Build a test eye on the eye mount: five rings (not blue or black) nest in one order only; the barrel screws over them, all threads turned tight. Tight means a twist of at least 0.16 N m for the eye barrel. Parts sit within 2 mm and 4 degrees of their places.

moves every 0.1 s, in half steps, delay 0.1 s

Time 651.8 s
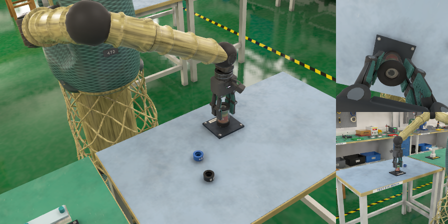C536 R532699506500600500408500461048e439586455

R499500498498602501500
R498500497498602501500
R498500497498602501500
R498500497498578501500
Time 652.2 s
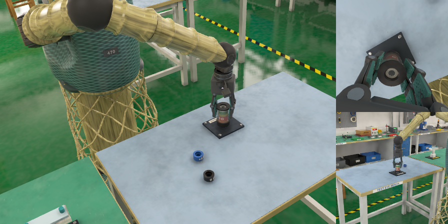C536 R532699506500600500407500537048e441578460

R499500498501538502500
hold
hold
R498500497500498500515
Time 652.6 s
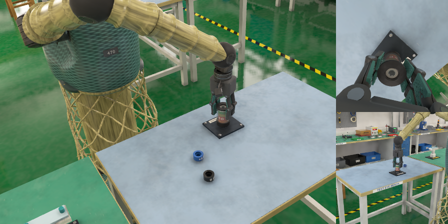C536 R532699506500600500420500560048e443574464

hold
hold
hold
R501500502500492500500
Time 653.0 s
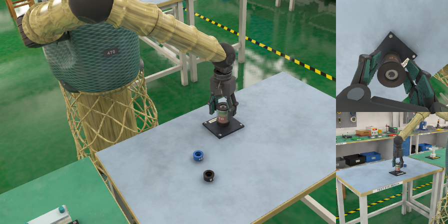C536 R531699506500600500420500560063e442574463

R503500501500458500500
R503500501500422500500
R502500499500406500500
R500500500500404500500
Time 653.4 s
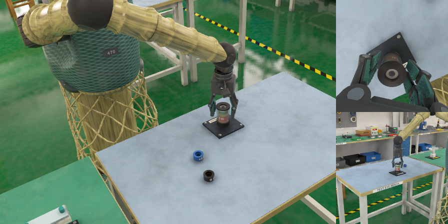C536 R532699506500600500403500523063e442578461

R501498502500404500500
R501500502500404500500
R503500501502404499500
R502500503502404499500
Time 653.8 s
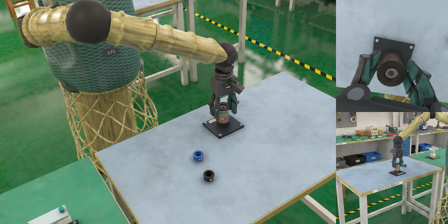C536 R532699506500600500413500451063e439585456

R499500503500404500500
R501500502500404500500
R501500502500404500500
R501502502500404500500
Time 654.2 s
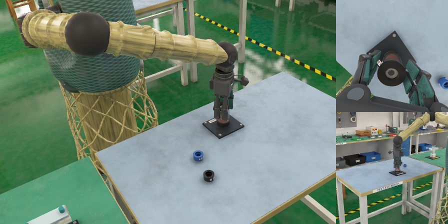C536 R532699506500600500468500405063e438592452

R499500503502404499500
R499500503502404499500
R499500503500402500500
R499500503500410500500
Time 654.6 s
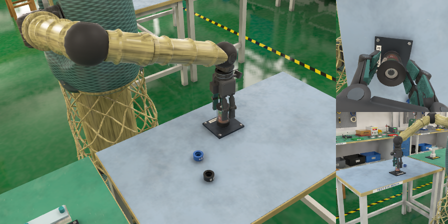C536 R532699507500600500541500409063e437597450

R499500503500446500500
R500500500500482500500
hold
hold
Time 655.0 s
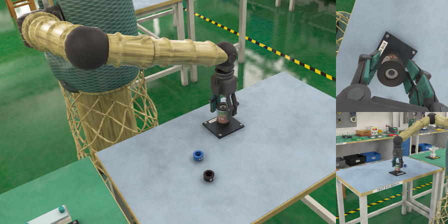C536 R532699507500600500570500428063e436600449

R500500500500500500478
hold
hold
hold
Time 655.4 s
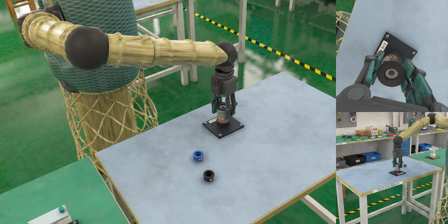C536 R532699507499600500570500428048e436600449

R500500500500508500500
R500500500500544500500
R501500497500584500500
R501500497498600501500
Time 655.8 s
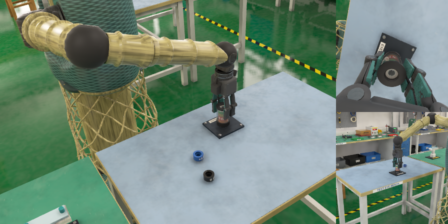C536 R532699507500600500551500414048e437599449

R501500497498602501500e504482507
R499500498498602501500
R499500498498604501500
R499500498498602501500
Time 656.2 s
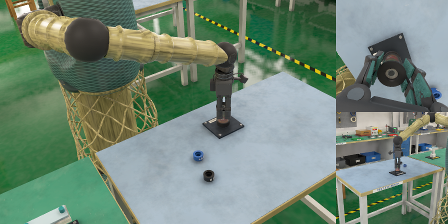C536 R532699507500600501474501403048e437595451

R499500498498602501500
R499500498499604503500
R499500498499600503500
R497500499499586503500
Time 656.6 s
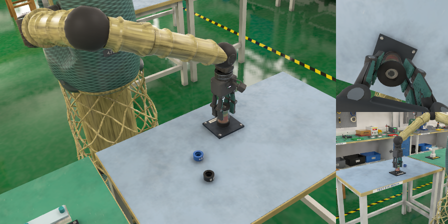C536 R532699506501600501413501450048e438589454

R497500499499572503500
R497500499499566503500
R497500499498562504500
R499500498498540504500
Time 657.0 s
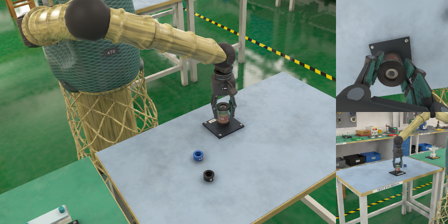C536 R532700506501600501400501502049e439583456

hold
hold
R502500499501506502528
hold
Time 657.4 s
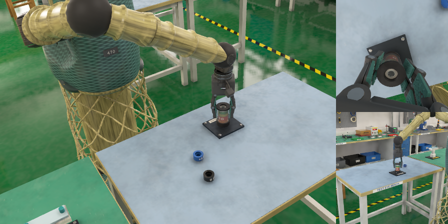C536 R532700506500600500401500512048e440581458

R502500499500504500500
hold
R498494501500500500500
R500474500500494500500
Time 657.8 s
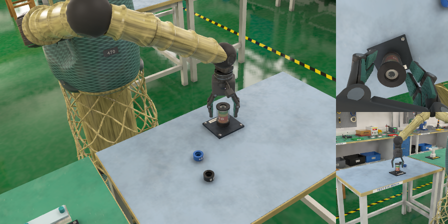C536 R532699506500600500401500514076e440581458

R500450500500488500500
R498424501500482500500
R494410501501478502500
R482408506501478502500
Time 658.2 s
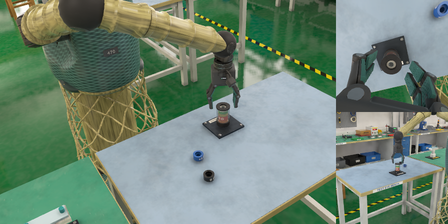C536 R531686506500600500400500503076e437577458

R468416509500478500500
R460428511500480500500
R459446512501484502500
R475472508501490502500
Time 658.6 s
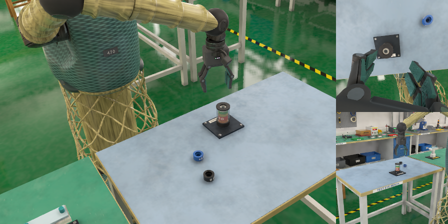C536 R524669508500600500401500487076e428567456

hold
hold
hold
hold
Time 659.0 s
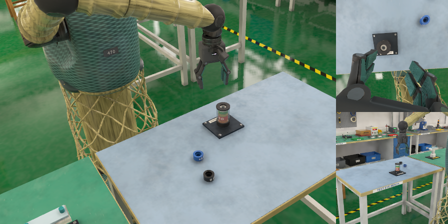C536 R522667509500600500401500484076e425565456

hold
hold
hold
hold
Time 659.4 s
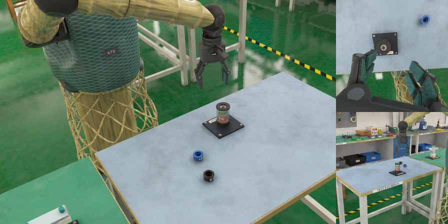C536 R522667509500600500401500484076e425565456

hold
hold
hold
hold
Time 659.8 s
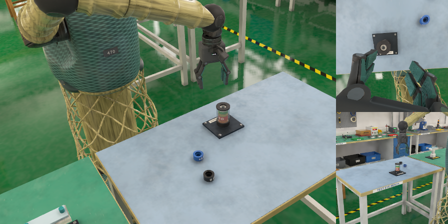C536 R522667509500600500401500484076e425565456

done
